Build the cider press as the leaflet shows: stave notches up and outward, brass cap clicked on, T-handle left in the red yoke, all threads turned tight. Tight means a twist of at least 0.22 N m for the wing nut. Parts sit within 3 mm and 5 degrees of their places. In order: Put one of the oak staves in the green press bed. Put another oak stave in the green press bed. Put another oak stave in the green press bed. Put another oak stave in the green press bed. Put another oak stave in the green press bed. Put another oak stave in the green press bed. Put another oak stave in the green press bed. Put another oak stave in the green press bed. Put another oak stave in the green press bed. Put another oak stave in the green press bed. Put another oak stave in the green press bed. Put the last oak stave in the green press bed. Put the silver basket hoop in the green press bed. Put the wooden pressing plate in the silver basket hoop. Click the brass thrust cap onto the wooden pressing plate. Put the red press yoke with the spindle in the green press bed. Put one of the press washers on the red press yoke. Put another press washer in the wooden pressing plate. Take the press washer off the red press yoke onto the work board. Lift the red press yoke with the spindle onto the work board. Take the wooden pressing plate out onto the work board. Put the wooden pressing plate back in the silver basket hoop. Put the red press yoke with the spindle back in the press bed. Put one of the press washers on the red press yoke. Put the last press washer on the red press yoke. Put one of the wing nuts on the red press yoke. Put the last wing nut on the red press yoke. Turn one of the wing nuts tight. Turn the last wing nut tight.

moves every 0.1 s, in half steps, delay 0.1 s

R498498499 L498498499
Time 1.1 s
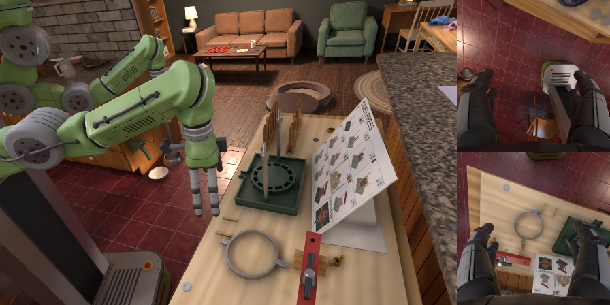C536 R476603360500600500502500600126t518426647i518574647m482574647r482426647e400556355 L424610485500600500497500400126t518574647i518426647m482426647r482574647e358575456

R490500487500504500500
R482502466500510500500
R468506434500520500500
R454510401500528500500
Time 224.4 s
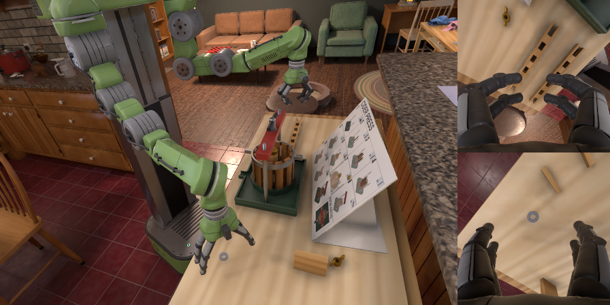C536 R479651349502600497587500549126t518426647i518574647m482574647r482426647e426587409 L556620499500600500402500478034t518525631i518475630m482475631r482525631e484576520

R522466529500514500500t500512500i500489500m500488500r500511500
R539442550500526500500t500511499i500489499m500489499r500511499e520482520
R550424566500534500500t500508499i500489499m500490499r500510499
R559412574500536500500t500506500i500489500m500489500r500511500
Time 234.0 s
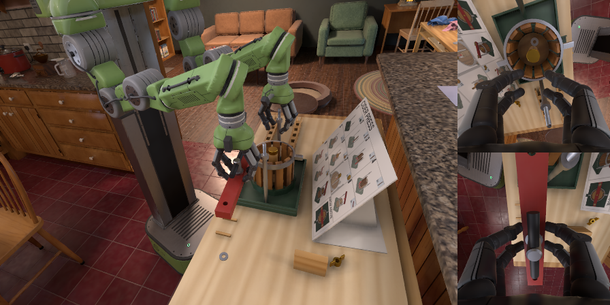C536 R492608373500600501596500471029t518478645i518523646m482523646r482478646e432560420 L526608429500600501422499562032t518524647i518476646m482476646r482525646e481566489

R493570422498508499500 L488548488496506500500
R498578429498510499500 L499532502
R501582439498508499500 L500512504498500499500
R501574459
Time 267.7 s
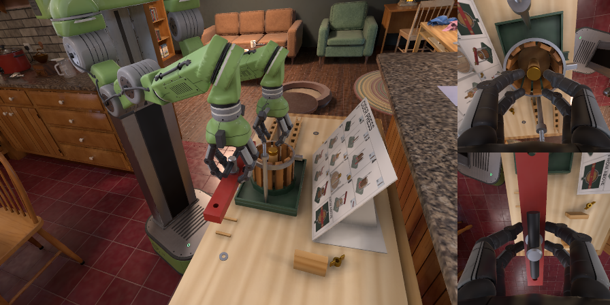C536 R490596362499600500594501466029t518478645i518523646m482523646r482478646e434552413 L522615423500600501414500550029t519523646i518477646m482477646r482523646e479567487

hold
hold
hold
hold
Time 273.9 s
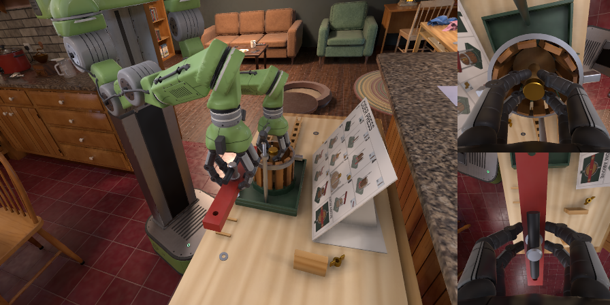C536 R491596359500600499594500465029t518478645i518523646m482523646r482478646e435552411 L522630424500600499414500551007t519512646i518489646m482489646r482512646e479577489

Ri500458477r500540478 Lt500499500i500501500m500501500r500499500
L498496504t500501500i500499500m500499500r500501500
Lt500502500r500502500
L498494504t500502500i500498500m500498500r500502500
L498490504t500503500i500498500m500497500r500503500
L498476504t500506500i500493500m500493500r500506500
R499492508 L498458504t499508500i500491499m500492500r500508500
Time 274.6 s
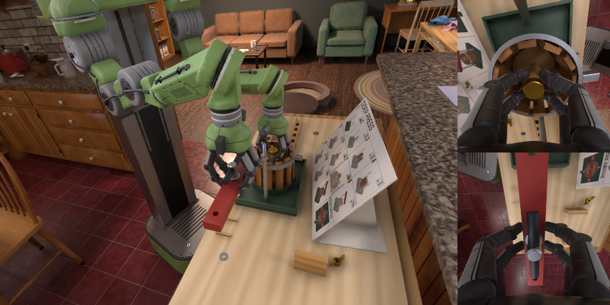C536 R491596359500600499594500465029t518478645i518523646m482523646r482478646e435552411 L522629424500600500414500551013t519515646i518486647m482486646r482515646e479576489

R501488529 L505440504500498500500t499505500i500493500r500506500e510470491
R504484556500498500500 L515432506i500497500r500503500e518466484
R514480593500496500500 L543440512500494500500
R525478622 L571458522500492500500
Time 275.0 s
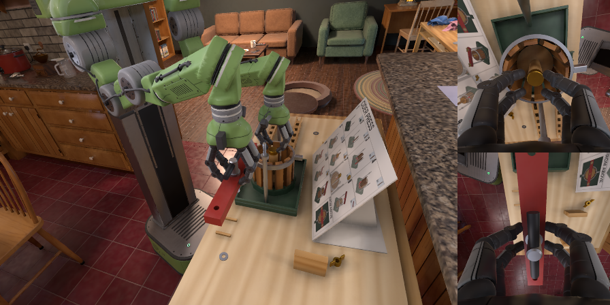C536 R491595364500600499594500466029t518478645i518523646m482523646r482478646e434553414 L524619424500600500414501550027t518522646i518478646m482479646r482522646e480571488

R538478637 L597480534500488500500
R546480638 L609492546500484500500
R555480633 L597500562500482500500
R560478627 L576504580499484497500
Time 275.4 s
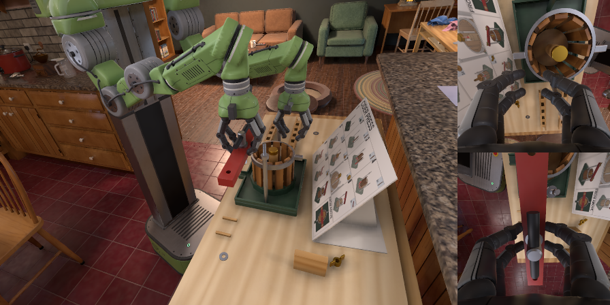C536 R498592389500600498594499467029t518478645i518523646m482523646r482478646e435554427 L542613430500600500410499543027t518522646i518478646m482478646r482522646e490565486

R569472622502502501500 L553508602499484497500
R575470614 L537508619501482498500e506528562
R567480595 L527508628501482498500e497528566
R557498575500502500500e535492515 L521510632500482500500e491528564
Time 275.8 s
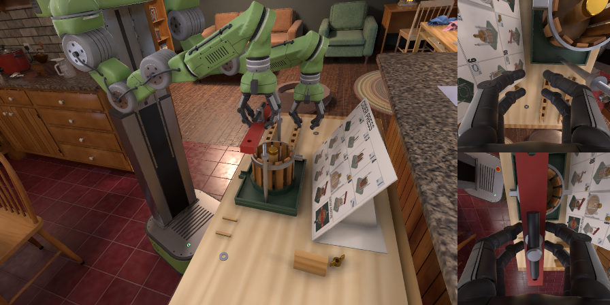C536 R513588413499600499594501466029t518478645i518523646m482523646r482478646e444551437 L555615449500600500405500532027t518522646i518478646m482478646r482522646e495568496

R535518544 L515510629502482501500e490522561
R517530521e515506505 L513512628502482501500e490520557
R501522503 L511512625502482501500e492518553
R496504500 L510510622503482499500
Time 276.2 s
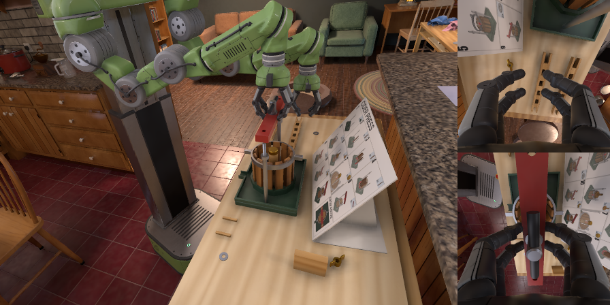C536 R522592424498600499594502465029t518478645i518523646m482523646r482478646e450551441 L560618476500600499402500520027t518522646i518478646m482478646r482522646e492573510

L505508598503486499500
Re508524497 L504502570502490501500
R496494498501500498500 L501500538
R496496498
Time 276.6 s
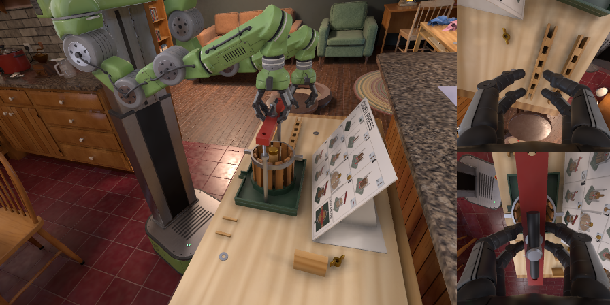C536 R522593424499600499594501465029t518478645i518523646m482523646r482478646e450552441 L562619496500600500400500510027t518522646i518478646m482478646r482522646e490575518

Re511512496
hold
hold
hold
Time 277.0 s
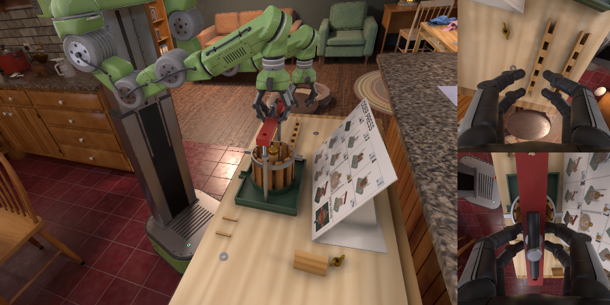C536 R522593424499600500594501465029t518478645i518523646m482523646r482478646e450554441 L563620497500600500400500509027t518522646i518478646m482478646r482522646e490575519

hold
hold
R495494498 L496498498
R493492497 L495498496
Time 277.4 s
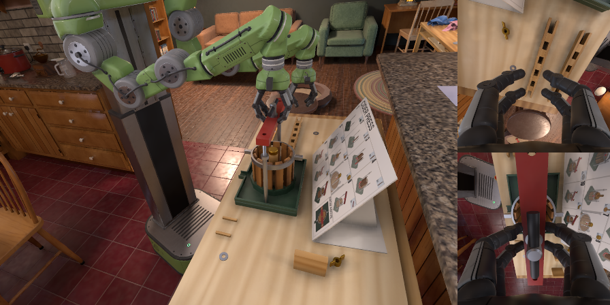C536 R522593424499600499594501465029t518478645i518523646m482523646r482478646e450554441 L563620498500600500400500509027t518522646i518478646m482478646r482522646e490575519

hold
hold
hold
hold
R496498500
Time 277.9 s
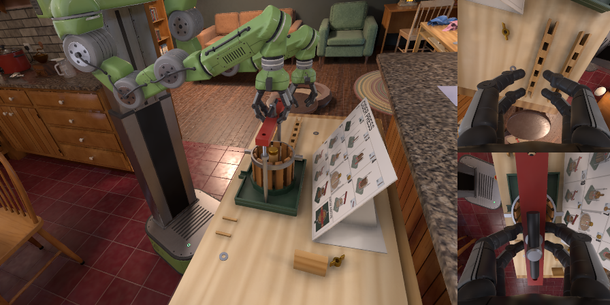C536 R522593424499600499594501465029t518478645i518523646m482523646r482478646e450554441 L562620497500600500400500509027t518522646i518478646m482478646r482522646e490575518

R496502500498498499500 L496498500
R493504501
R495504502
R495506502
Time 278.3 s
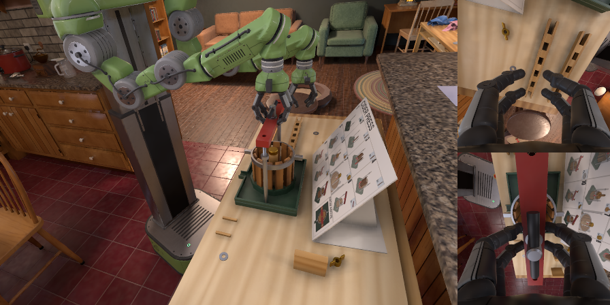C536 R522595424499600499594500466029t518478645i518523646m482523646r482478646e450555441 L562620497500600500400500509027t518522646i518478646m482478646r482522646e490575518

R496506500
R496506500
R496506500
R496506500
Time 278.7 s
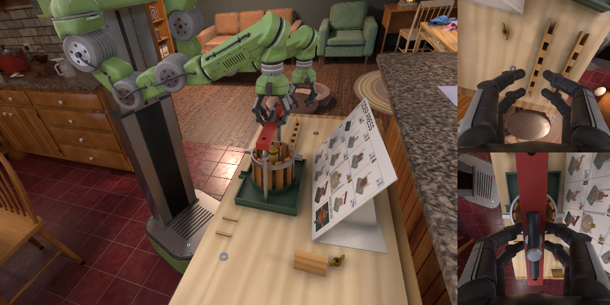C536 R522597424499600499594500466029t518478645i518523646m482523646r482478646e450557441 L562620497500600500400500509027t518522646i518478646m482478646r482522646e490575518

R496506500
R496504500
R496506500
R496506500
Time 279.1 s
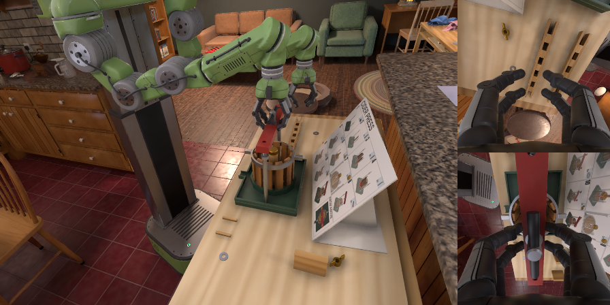C536 R522600424499600499594500466029t518478645i518523646m482523646r482478646e449559441 L562620497500600500400500509027t518522646i518478646m482478646r482522646e490575518

R496506500
R496506500
R496506500
R496506500
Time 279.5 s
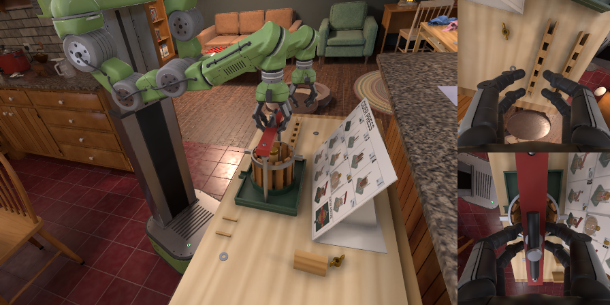C536 R522602424499600499594500466029t518478645i518523646m482523646r482478646e449561441 L562620497500600500400500509027t518522646i518478646m482478646r482522646e490575518

R496504500
R496506500
R496506500
R496504500
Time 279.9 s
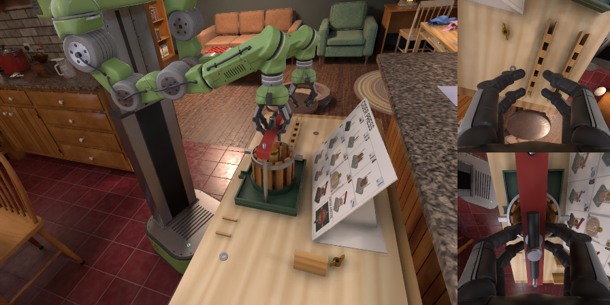C536 R522605424499600499594500466029t518478645i518523646m482523646r482478646e449563441 L562620497500600500400500509027t518522646i518478646m482478646r482522646e490575518

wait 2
R496498498t500520492i500467484m500467485r500532485
Rt500507498i500488497m500488497r500512497
R496496500t500499500i500500501m500501500r500500501
R496496500t500499500i500501500m500501500r500499500
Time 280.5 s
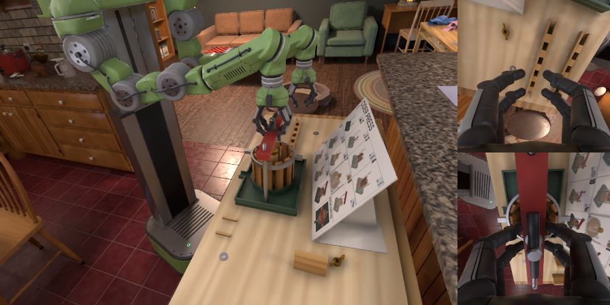C536 R522605424500600499594500466030t518477646i518523646m482523646r482477646e449564441 L562620497500600500400500509027t518522646i518478646m482478646r482522646e490575518

R496496500t500499499i500501499m500501499r500499499
R496492500t500498500i500501499m500501500r500499499
R496472500t500495500i500505500m500505500r500494500
R496450500t500493501i500508500m500508500r500492500
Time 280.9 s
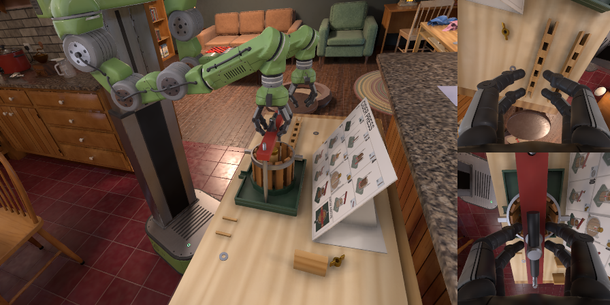C536 R522605424499600499594500466035t518475645i518526646m482526646r482475646e449563441 L562620497500600500400500509027t518522646i518478646m482478646r482522646e490575518

R496436500i500506500m500506500
R496438500
R497458501t500498500
hold
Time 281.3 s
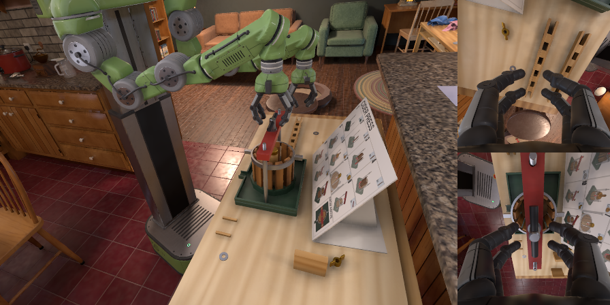C536 R522594424500600499594500466049t518468646i518533646m482533646r482468646e450555441 L562620497500600500400500509027t518522646i518478646m482478646r482522646e490575518

hold
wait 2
Ri500500501
Rt500494502i500506502m500506502r500494502
Rt500482504i500519504m500519504r500481504
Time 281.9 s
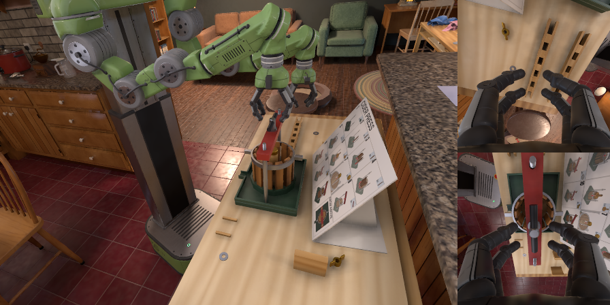C536 R522592424499600499594500466050t518467646i518533646m482533646r482467646e450554441 L562620497500600500400500509027t518522646i518478646m482478646r482522646e490575518

R496498498t500470502i500532502m500532502r500468502
Rt500468498i500533498m500533498r500467498
Ri500522496m500522496r500477496
Rt500489497m500511497r500489497
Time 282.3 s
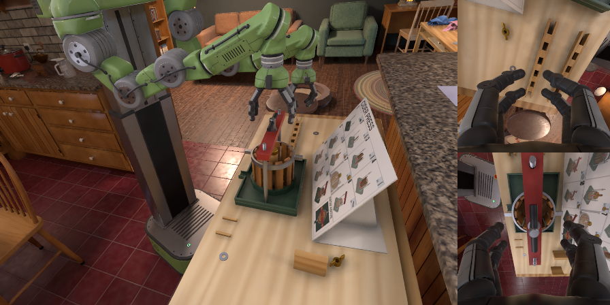C536 R522592424499600499594500466111t518437649i518564649m482563649r482437649e450554441 L562620497500600500400500509027t518522646i518478646m482478646r482522646e490575518

Rt500496499
hold
hold
R487508479t500506500i500497500m500497500r500503500
